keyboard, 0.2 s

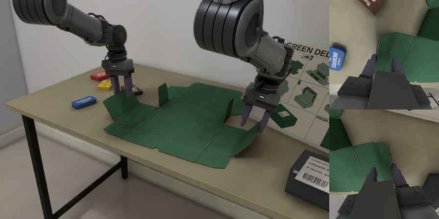R 277 453 802, -12 99 6, 87 13 -47, 45. L -144 452 1025, 11 99 -6, 88 -13 -47, 46. Base. Camera 522, 1 45 89, 100 -2 0

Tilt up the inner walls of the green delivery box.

R> a24 r9 w13 j1 x1 L> d25 r9 s14 k1 x1
